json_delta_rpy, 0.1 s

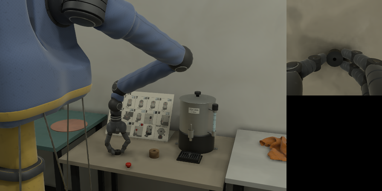R 617 25 24, 2 0 -100, -57 82 -1, 30, tips 0 -28 177, 15 25 178, -15 24 178. Base. Camera -774 -907 779, 85 46 -26, 48 -88 -1

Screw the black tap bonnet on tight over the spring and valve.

{"arm": {"grip": 0.08, "thumb": {"thumb_x": 0.0, "thumb_y": 2.7, "thumb_z": -1.0}, "index": {"index_x": 0.0, "index_y": -1.9, "index_z": -0.6}, "middle": {"middle_x": 0.0, "middle_y": -1.6, "middle_z": -0.6}}}
